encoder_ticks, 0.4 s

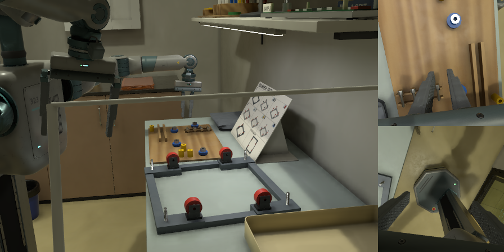R joints 158 42 -132 130 -35 80 -60, 334 -224 356, -20 0 -98, -85 -50 18, 128. L joints 86 89 -85 72 -84 96 -90, 410 764 123, -6 -13 -99, -96 -28 10, 26. Torso joints 662. Base. Camera 710 -953 594, -16 94 -29, 99 16 -3
3851,2527,551,3529,1648,2954,1369,128,3023,3059,1082,2867,1089,3144,1025,26,662,0,0,2048

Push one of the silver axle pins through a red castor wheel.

3852,2528,551,3529,1648,2954,1369,128,2959,3026,1056,2783,1046,3062,961,26,662,0,0,2048
